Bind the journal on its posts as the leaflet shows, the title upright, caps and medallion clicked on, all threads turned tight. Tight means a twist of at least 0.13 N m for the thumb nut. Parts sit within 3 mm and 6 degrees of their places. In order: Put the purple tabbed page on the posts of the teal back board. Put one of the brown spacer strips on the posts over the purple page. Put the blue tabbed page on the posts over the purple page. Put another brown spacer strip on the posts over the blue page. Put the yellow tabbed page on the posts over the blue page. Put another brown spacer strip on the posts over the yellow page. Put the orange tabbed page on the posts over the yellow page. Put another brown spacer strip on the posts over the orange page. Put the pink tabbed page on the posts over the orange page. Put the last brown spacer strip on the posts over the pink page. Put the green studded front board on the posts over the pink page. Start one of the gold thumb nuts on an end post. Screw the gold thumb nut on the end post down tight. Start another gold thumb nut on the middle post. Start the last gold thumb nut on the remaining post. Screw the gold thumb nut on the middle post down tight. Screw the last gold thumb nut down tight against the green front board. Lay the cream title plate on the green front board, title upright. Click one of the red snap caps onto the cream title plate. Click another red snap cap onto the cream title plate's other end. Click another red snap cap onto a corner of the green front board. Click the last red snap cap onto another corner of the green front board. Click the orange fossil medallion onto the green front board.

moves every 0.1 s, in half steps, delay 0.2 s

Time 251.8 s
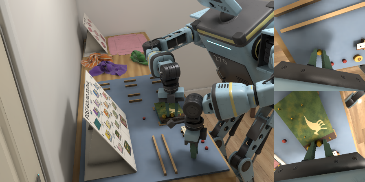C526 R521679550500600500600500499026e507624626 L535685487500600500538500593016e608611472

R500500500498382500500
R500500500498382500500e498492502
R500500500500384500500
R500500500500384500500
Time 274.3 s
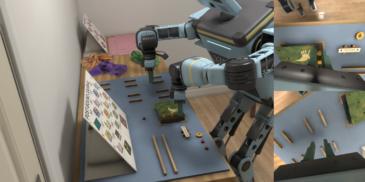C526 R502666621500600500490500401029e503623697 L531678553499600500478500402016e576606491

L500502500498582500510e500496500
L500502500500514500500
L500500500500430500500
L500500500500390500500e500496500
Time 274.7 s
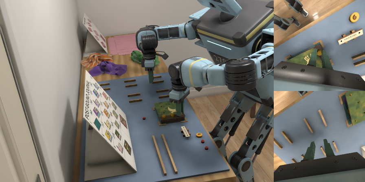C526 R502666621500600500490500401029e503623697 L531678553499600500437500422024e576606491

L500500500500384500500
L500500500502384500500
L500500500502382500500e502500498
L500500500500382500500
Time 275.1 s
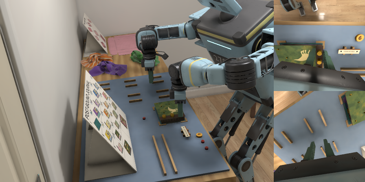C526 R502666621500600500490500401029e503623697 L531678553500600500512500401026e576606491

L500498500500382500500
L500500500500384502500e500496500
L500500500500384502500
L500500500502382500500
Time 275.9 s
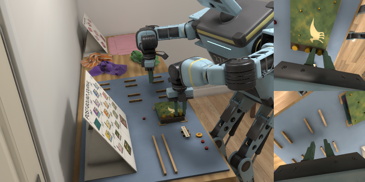C526 R502666621500600500490500401029e503623697 L531678552500600500598500522026e576606491

L500500500500384502500
L500500500502382500500
L500504500502382500500e500504498
L500500500500382500500
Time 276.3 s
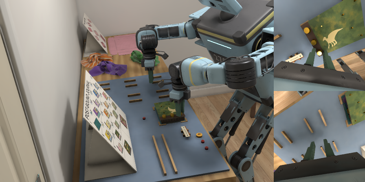C526 R502666621500600500490500401029e504622697 L531677553499600500545501589026e576605491

L502498500500384500500
L498496500500384502500e500492502
L500502500500382500500
L500502500502382500500
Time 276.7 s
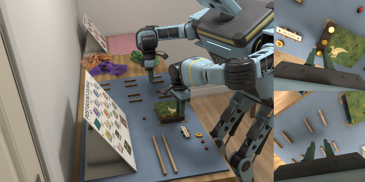C526 R502666621500600500490500401029e503623697 L531677552499600500449500586026e576605491

L500502500502382500500e500496500
L500500500500382500500
L500498500500400500483
L500500500500482500500
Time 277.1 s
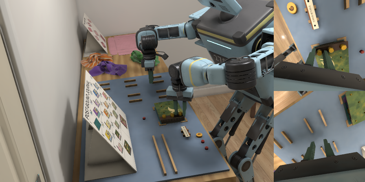C526 R502666621500600500490500401029e503623697 L531678552500600500401500514026e575605491

L500500500500570500500
L500500500500610500500e500500500
L500502500500618500500
L500502500498618500500
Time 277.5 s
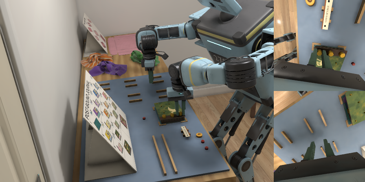C526 R502666621500600500490500401029e503623697 L531678552500600500400499509016e576605491

L500502500498618500500e498498502
L500502500500618500500
L500502500500618498500
L500502500498616500500
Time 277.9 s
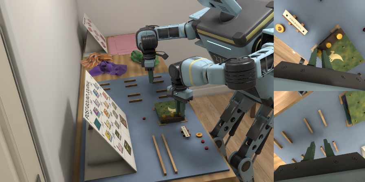C526 R502666621500600500490500401029e503623697 L531678552499600500454499589016e576605491

L500502500498612500500e500498500
L500502500500584500500
L500502500500554500500
L500502500500540500500
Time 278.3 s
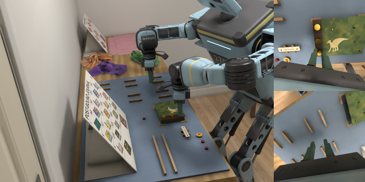C526 R502666621500600500490500401029e503623697 L531678553499600500536500593016e576606491

L500502500500538500500
L500502500498538500500
L500502500498542500500
L500502500500568500500e500496500
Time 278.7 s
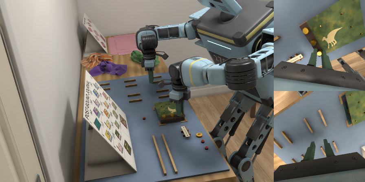C526 R502666621500600500490500401029e503623697 L531678553499600501560500580016e576606491

L500502500500598498500
L500502500498614498500
L500502500498614500500
L500502500500588500500e500498500
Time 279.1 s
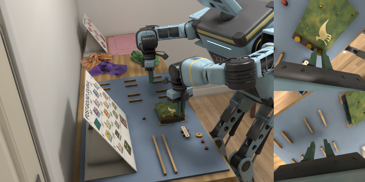C526 R502666621500600500490500401029e503623697 L531678553500600500596500529016e575606491

L500502500500556500500
L500502500500540500500
L500502500500538500500
L500502500500538500500
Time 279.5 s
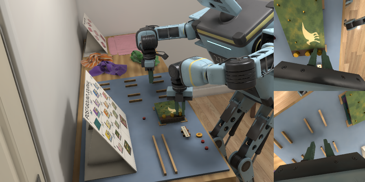C526 R502666621500600500490500401029e503623697 L531678553499600500597501475016e576606491

L500502500500540500500
L500502500500564500500
L500502500498596500500e498498502
L500502500498614500500
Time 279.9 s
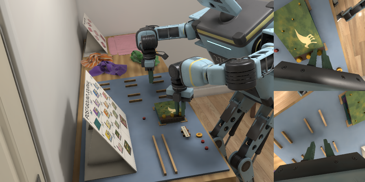C526 R502666621500600500490500401029e503623697 L531678553499600500585501447016e576606491

L500502500498618500500
L500502500498616498500e498498502
L500502500498614498500
L500502500500590500500
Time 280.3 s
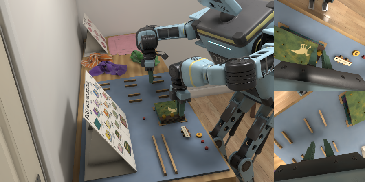C526 R502666621500600500490500401029e503623697 L531678553499600500522500402016e576606491

L500502500500560500500
L500502500500544500500
L500502500500538500500
L500502500500538500500
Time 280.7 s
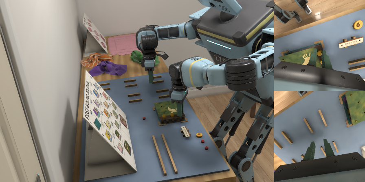C526 R502666621500600500490500401029e503623697 L531678552499600500453500412016e576606491

L500502500498538500500e498492502
L500502500498526500500
hold
hold
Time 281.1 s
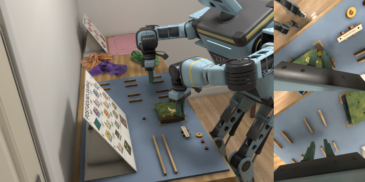C526 R502666621500600500490500401029e503622697 L531678552499600500430500429016e576606491

L500500500500450500510
L500500500500400500500
L500500500502384500500
L500500500502384500500e500498500
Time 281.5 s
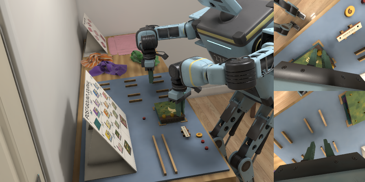C526 R502666621500600500490500401029e503622697 L531678553499600500449500414026e576606491

L500500500500382500500
L500498500500382500500
L500500500500382502500e500498500
L500500500500382502500
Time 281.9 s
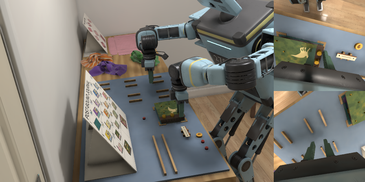C526 R502666621500600500490500401029e503623697 L531678553500600500534500406026e576606491

L500500500502384500500e500498500
L500500500502384500500
L500500500500382500500
L498500500500382500500e498498502
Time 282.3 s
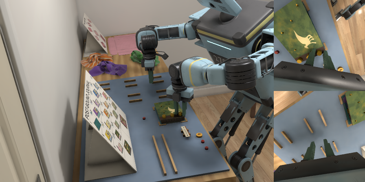C526 R502666621500600500490500401029e503623697 L531678553500600500590500457026e576606491

L498500500500382502500
L500500500500384502500
L502500500502384500500e502500498
L500500500502382500500
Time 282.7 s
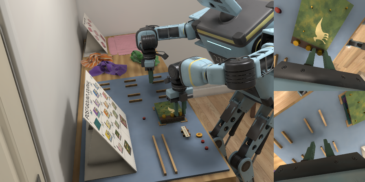C526 R502666621500600500490500401029e503623697 L531678553499600500585501553026e575606491

L500500500500382500500e500496500
L500500500500382500500
L500500500500382502500
L500500500500384502500e500498500
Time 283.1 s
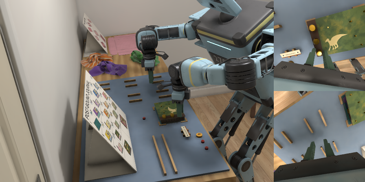C526 R502666621500600500490500401029e503623697 L531678552500600500513500599026e575606491

L500500500502384500500
L500500500502382500500e500494502
L500500500500382500500
L500500500500384500500
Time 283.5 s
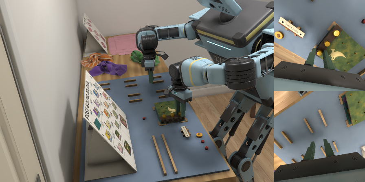C526 R502666621500600500490500401029e503623697 L531678553500600501431499573026e576605491

L500502500502384500500e500504498
L500500500500398500483
L502500500500480500500
L498496500500570500500e500492502
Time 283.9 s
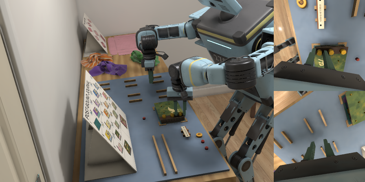C526 R502666621500600500490500401029e503623697 L531678552499600500400499504026e576605491

L500500500500610500500
L500500500500616500500
L500500500500618500500
L500498500498618500500
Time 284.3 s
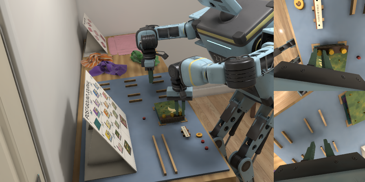C526 R502666621500600500490500401029e503622697 L531678552500600500405500531016e576605491

L500498500498618500500e498494502
L500498500498618500500
L500500500500618500500
L500500500500616500500
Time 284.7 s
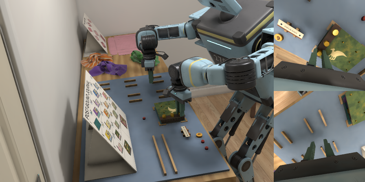C526 R502666621500600500490500401029e503623697 L531678552500600500475500597016e575605491

L500500500500616500500e500496500
L500498500498618500500
L500498500498618500500
L500498500498618500500
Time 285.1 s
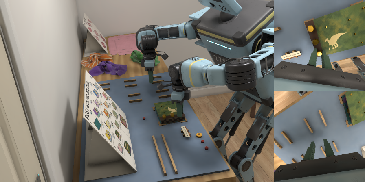C526 R502666621500600500490500401029e503623697 L531678553500600501549500587016e576606491

L500500500498618500500e500496500
L500500500498616500500
L500500500500616500500
L500500500500618500500
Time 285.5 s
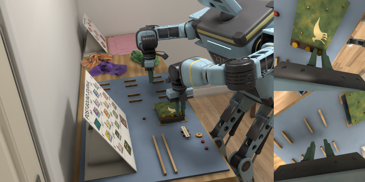C526 R502666621500600500490500401029e503623697 L531678553500600500600500505016e575606491

L500498500498618500500e500496500
L500498500498618500500
L500500500498618500500
L500500500500612500500e500496500
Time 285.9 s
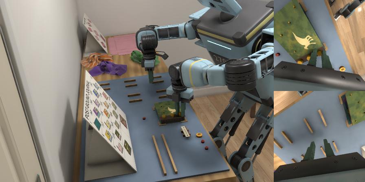C526 R502666621500600500490500401029e503623697 L531678553499600500567501426016e576606491

L500500500500584500500
L500498500498554500500
L500498500498540500500
L500500500500538500500
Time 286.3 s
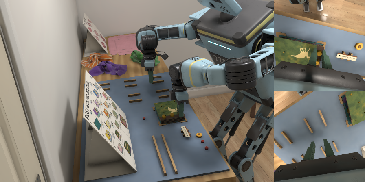C526 R502666621500600500490500401029e503623697 L531678552499600501506501400016e576606491

L500500500500538500500
L500500500498542500500
L500498500498568500500
L500498500498588500510e498498502
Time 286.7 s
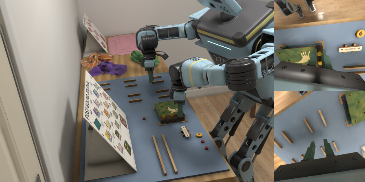C526 R502666621500600500490500401029e503623697 L531678552499600501472500404016e576606491

L500498500500524500500
L500500500500436500500e500496500
L500500500500392500500
L500500500500384500500
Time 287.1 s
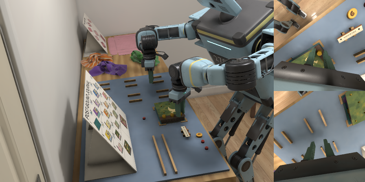C526 R502666621500600500490500401029e503623697 L531678553499600500447500415026e576606491

L500500500502382500500e500496500
L500500500502382500500
L500500500500382500500
L500500500500384500500
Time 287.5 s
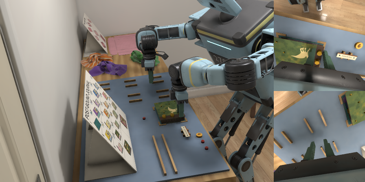C526 R502666621500600500490500401029e503623697 L531678552500600500532500405026e575606491

L500500500500384502500e502498498
L500500500500382502500
L500500500502382500500e500494502
L500500500502382500500
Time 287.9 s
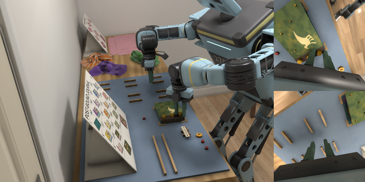C526 R502666621500600500490500401029e503623697 L531678552500600500589500454026e575606491

L500500500500382502500
L500502500500384500500
L500500500502384500500e500498500
L500500500502382500500
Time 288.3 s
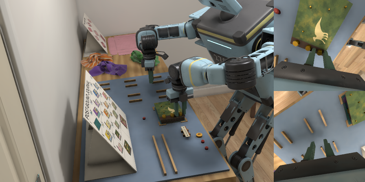C526 R502666621500600500490500401029e503622697 L531678553499600500586501551026e575606491

L500500500500382500500
L500498500500384502500e500498500
L500500500500384502500
L500500500500382500500e500494500
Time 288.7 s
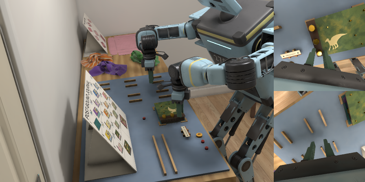C526 R502666621500600500490500401029e503623697 L531678552500600500515500599026e576606491

L500500500502382500500
L500500500502384500500
L500500500500382500500
L500500500500382500500e498494502
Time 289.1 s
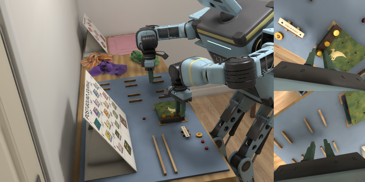C526 R502666621500600500490500401029e503623697 L531678552499600500433499574026e576606491

L500500500500382500500
L500500500500388500500
L500500500502428500500
L500500500500474500500
